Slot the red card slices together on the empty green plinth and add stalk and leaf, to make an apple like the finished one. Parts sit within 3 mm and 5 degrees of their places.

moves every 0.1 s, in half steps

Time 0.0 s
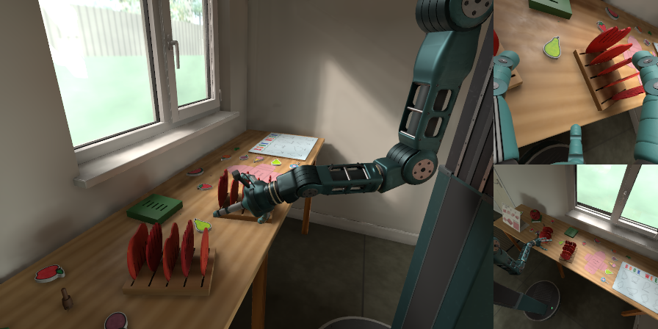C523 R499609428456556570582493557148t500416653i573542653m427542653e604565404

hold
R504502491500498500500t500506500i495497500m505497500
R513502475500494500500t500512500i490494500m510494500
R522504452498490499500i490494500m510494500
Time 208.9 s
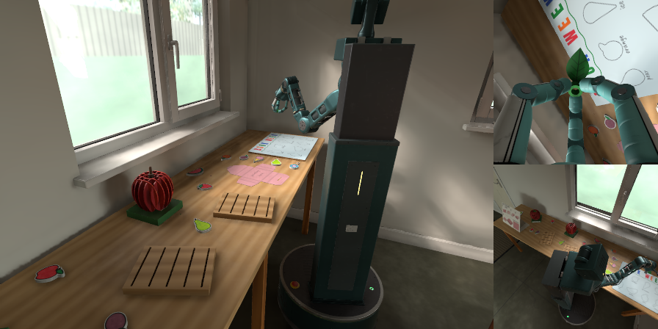C523 R554587678481591538503539408013t500485652i513507652m487508652e587591603

B439501482
B436501481
B433501480
R500500500 B430501479
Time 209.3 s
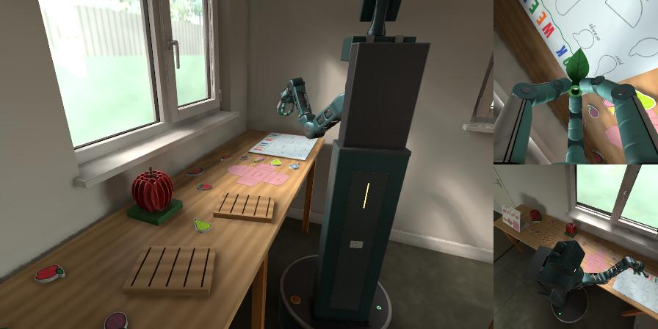C523 R560587655483591539498539408013t500485652i513507652m487508652e589591578

B428501478
B427502478
Ri488492493m512492493 B426502477
Ri488492493m512492493 B424502478
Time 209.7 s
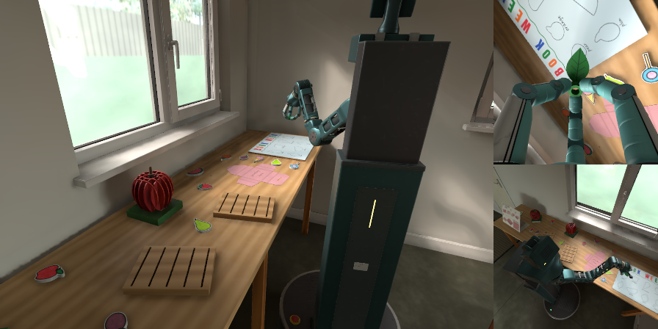C523 R566587628486591540492539408013t500485652i513507652m487508652e589591549

R500500500i488492493m512492493 B423502479
Ri488492493m512492493 B422502477
Ri488492493m511492493 B421502477
Ri488492493m511492493 B421502477
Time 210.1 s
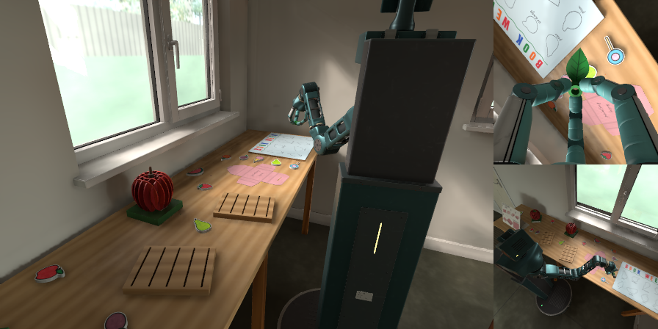C523 R569587599488591541486539409013t500485652i513507652m487508652e587591518

Ri488492493m511492493 B421502477
Ri488492493m512492493 B421502477
R500500500t500510495i488492493m512492493 B422502478
Ri488492493m511492493 B423502478
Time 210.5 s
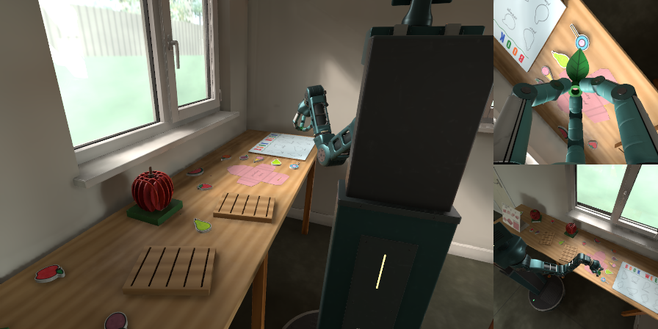C523 R571587569491591541479539410013t500485652i513507652m487508652e584591488

Ri488492493m511492493 B424502478
Ri488492493m511492493 B425502478
Ri488492493m512492493 B426501479
Ri488492494m512492494 B428501479
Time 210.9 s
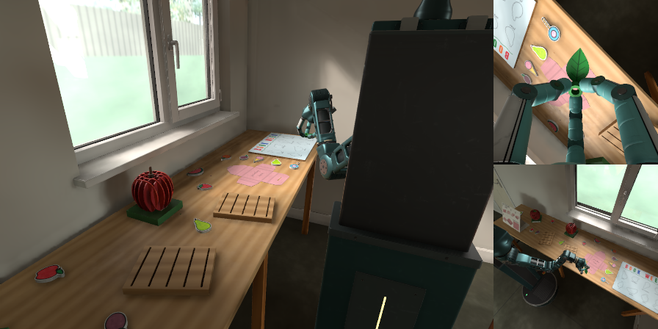C523 R571587541494591542473539412013t500485652i513507652m487508652e578591459

Ri488492493m511492494 B430501479
Ri488492493m511492494 B432502478
Ri488492493m512492493 B435501480
Ri488492493m512492493 B438501482
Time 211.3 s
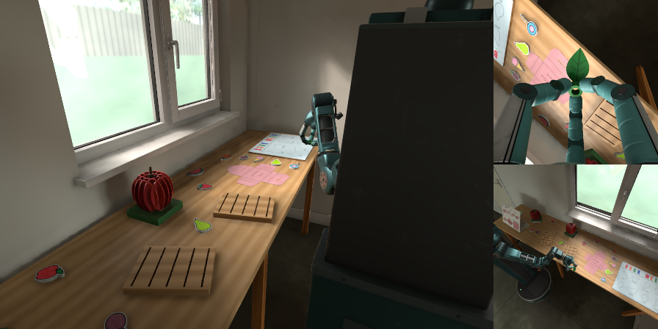C523 R569587515497591542468539414013t500485651i513507652m487508652e571591433

R498500500i488492493m512492493 B440501483
Ri488492493m512492493 B443501482
Ri488492493m512492493 B447501484
Ri488492493m512492493 B451501486
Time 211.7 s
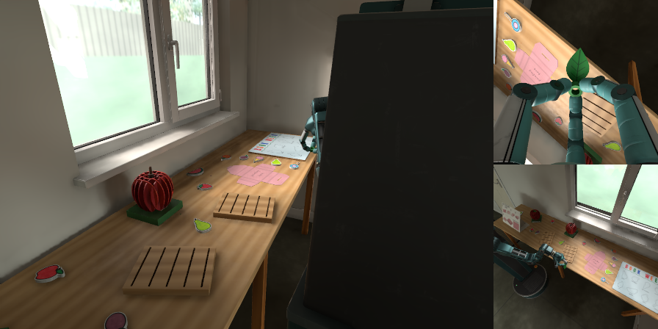C523 R566587493499591542464539415013t500485651i513507652m487508652e564591411

R501502504i488492493m512492493 B454501487
Ri488492493m512492493 B457501488
Ri488492493m512492493 B461501489
Ri488492493m512492493 B466501491
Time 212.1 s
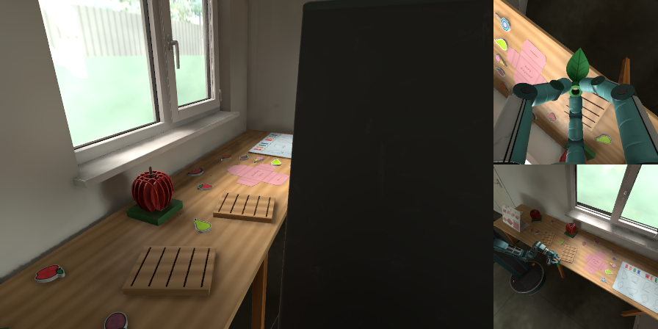C523 R563587477500591542461539417013t500485651i513507652m487508652e558591395

Rm512492493 B470500492
Rm512492493 B474500494
Rm512492493 B479500494
Rm512492493 B483500494
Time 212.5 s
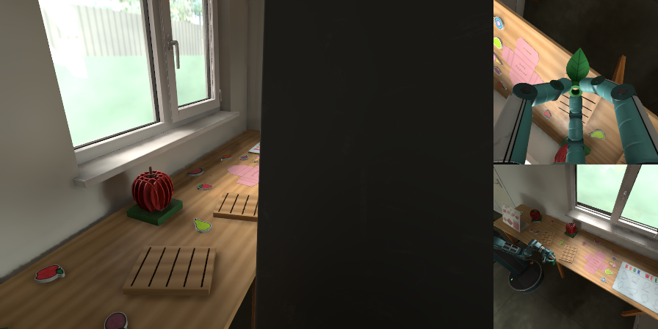C523 R561587468501591542459539418013t500485651i513507652m487508652e554591386

Rm512492493 B487500495
Rm512491493 B492500496
Rm512491493
Rm512491493
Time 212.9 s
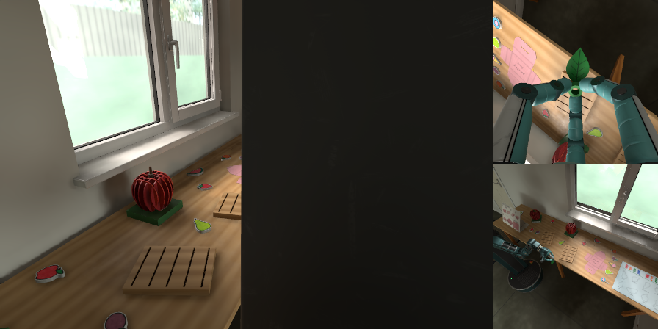C523 R560587464501591542458539418013t500485651i513507652m487508652e553591382

Rm511492493
Rm511492493
Rm511491493
Rm511492494
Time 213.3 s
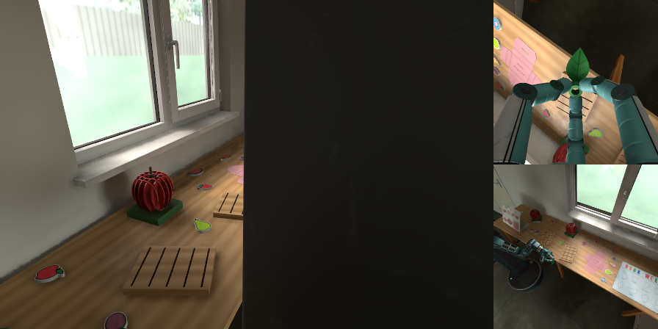C523 R560587465501591542458539418013t500485651i513507652m487508652e553591382

Rm511492494
Rm511492494
Rm511491494
Rm511491494
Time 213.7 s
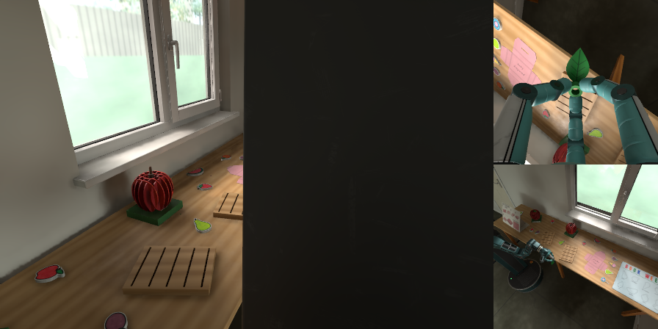C523 R561587465502591542458539418013t500485651i513507652m487508652e553591382

Rm512491493
Rm512491493 B501500502
Rm512491493 B503500507
Rm511491493 B506500516
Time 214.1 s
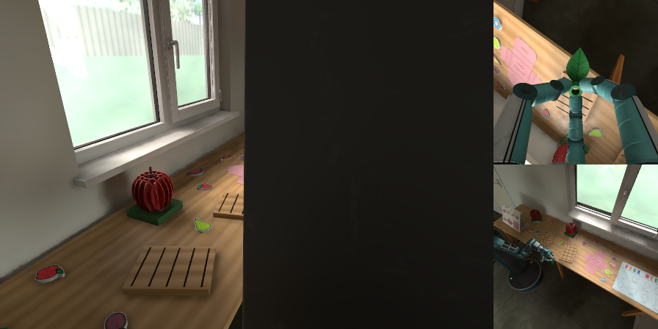C523 R560587465501591542459539418013t500485651i513507652m487508652e553591383

Rm511491493 B510500526
R499502502m511491493 B514500535
Rm511491493 B517501542
Rm511491494 B520501550
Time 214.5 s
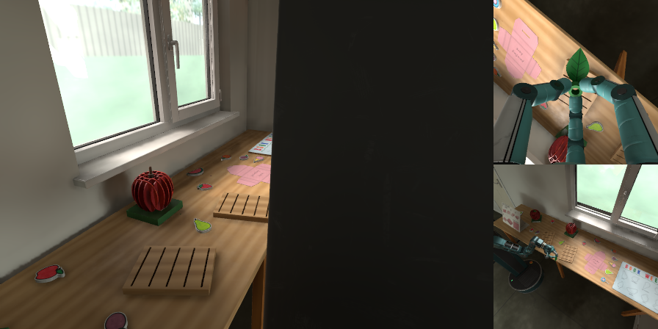C523 R547587470497591542467539414013t500485651i513507652m487508652e548591388

R498500500m511491494 B523501557
Rm511491494 B525501563
R498500500m512491493 B527502570
R498500500m512491493 B529502575
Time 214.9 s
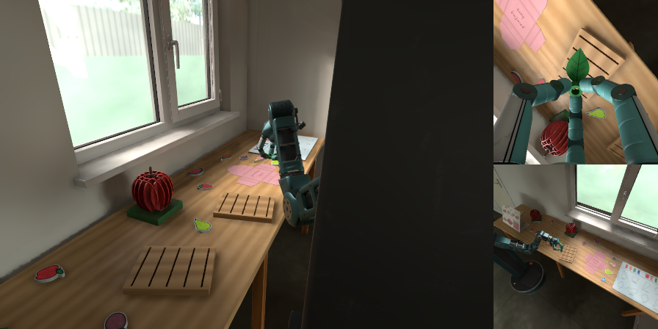C523 R521587477490591541483539410013t500485651i513507652m487508652e537591396

Rm512491493 B531502578
Rm512491493 B533502580
Rm512491493 B534503584
Rm512491493 B534503586
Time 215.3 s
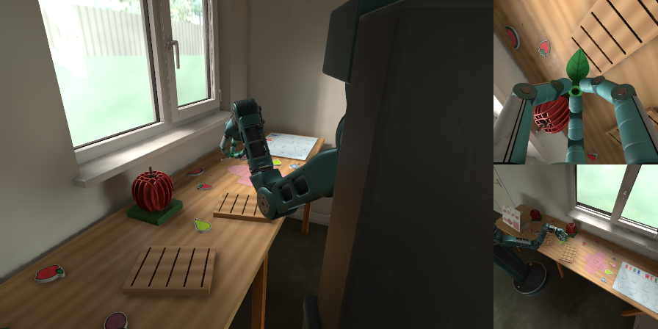C523 R486587479480591537504539408013t500485651i513507652m487508652e521591404

Rm512491493 B533503585
R498500499m512491493 B533503583
Rm512491493 B532503582
Rm512491493 B531503578
